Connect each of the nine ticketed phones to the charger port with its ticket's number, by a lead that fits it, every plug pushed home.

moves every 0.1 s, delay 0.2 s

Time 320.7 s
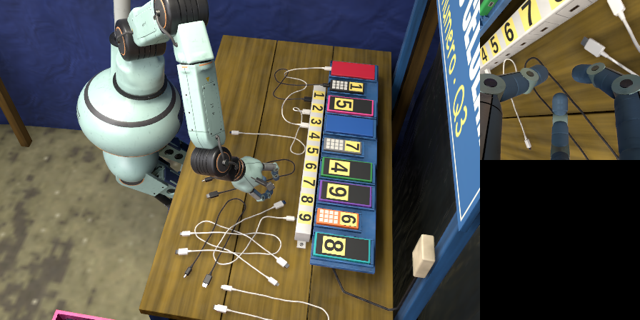C552 R512789453560575529431567472030t500477647i520512647m480512647e462676489

R503515489500497496500
R504510496
hold
R500500500499500500500
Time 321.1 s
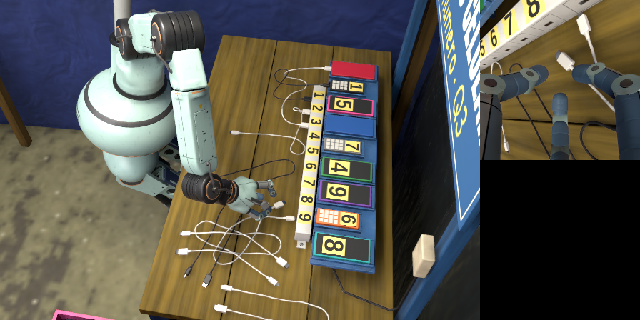C552 R512794447563571532437571469030t500477647i520512647m480512647e462683482

hold
hold
R506505504500499500500
R511511507
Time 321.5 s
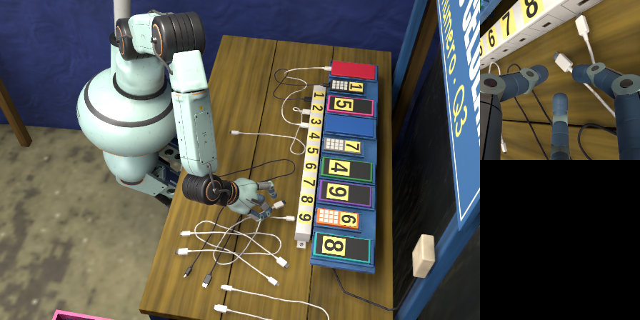C552 R512794447563571531437571468030t500477647i520512647m480512647e462683482

R513514507500499500500
R511514506500499500500
R509513506
R508511505
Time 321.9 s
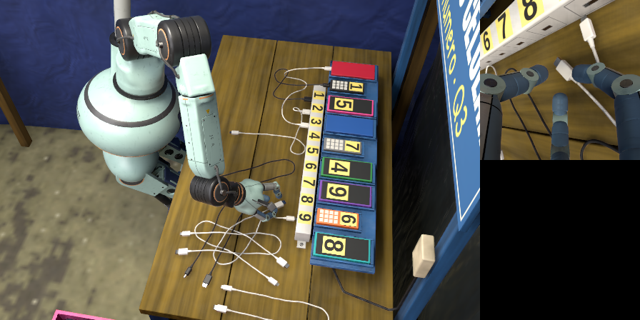C552 R517799450563571532437571467030t500477647i520512647m480512647e466687481

R506508503
R504506502
hold
hold
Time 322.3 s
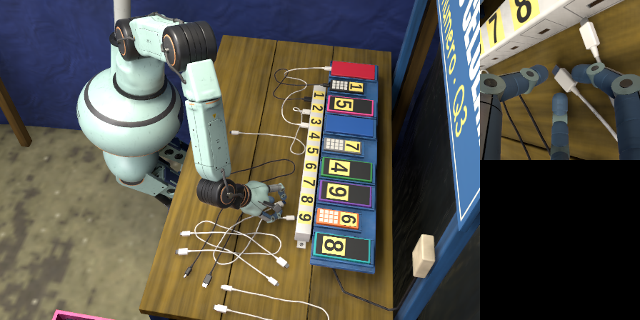C552 R520803451563571532437571467028t500477647i519510646m480510646e468689481

hold
Rt500512500i490496500m510496500
R501502501t500503499i496499499m503499499
Rt500506498i491496497m508496497
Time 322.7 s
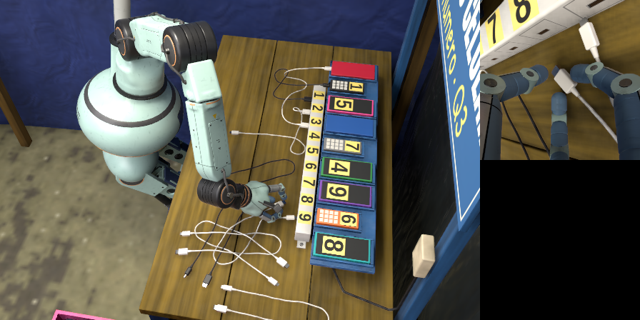C552 R520803451563571532437571467025t500480647i518509646m482509646e468689481

R500501500t500506497i490496496m509496496
hold
hold
Ri492498497
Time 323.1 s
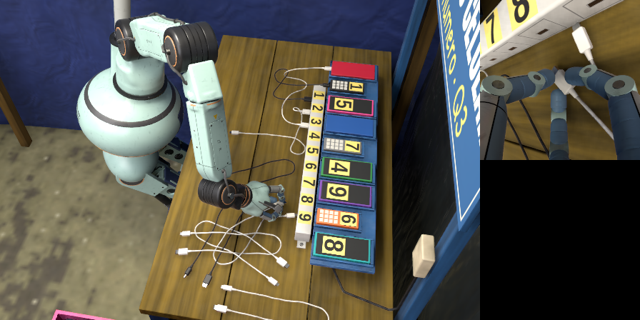C552 R520803451563571532437571467011t500489644i514505646m486506646e468690481

Rm509498497
hold
hold
hold
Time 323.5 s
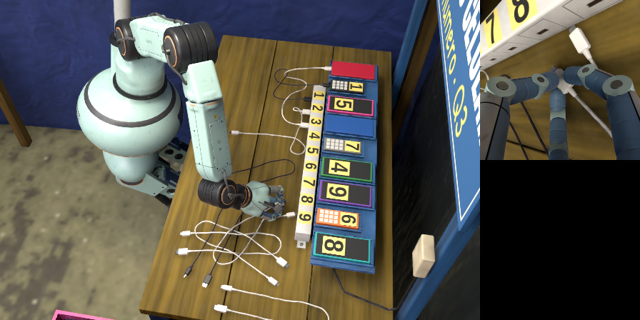C552 R520803451563571532437571467010t500490644i514505646m486505646e468690481

Ri491498496
Rt500501500
hold
hold
Rm509498496
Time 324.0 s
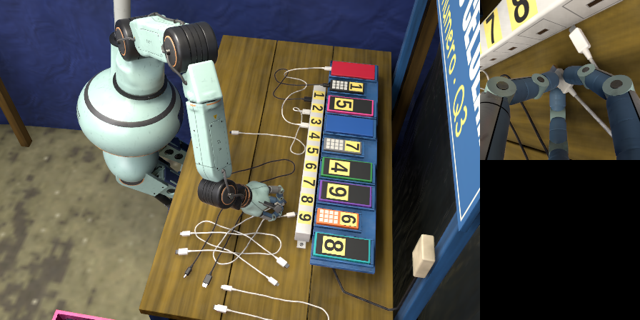C552 R520803451563571532437571467010t500491644i514504646m486505646e468690481

hold
hold
hold
hold
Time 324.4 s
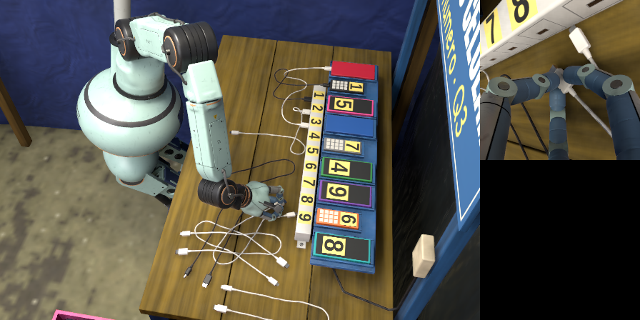C552 R520803451563571532437571467009t500491644i514504646m486505646e468690481

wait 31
R500501500
hold
R500501500
hold
hold
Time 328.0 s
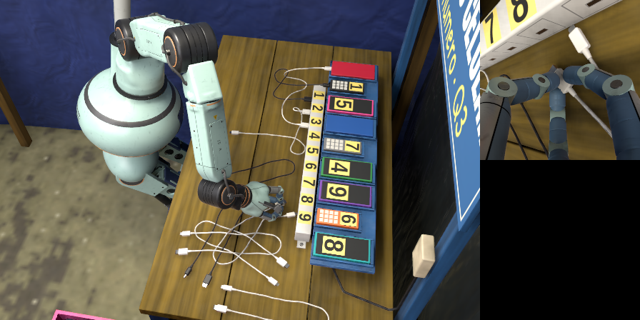C552 R520804451563571532437571467009t500491644i514504646m486505646e468690481

hold
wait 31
R500496500500501500500
R500492500500502499500t500504498i486496493m514495493
R499491501500507499500t500508496i481493490m519492490
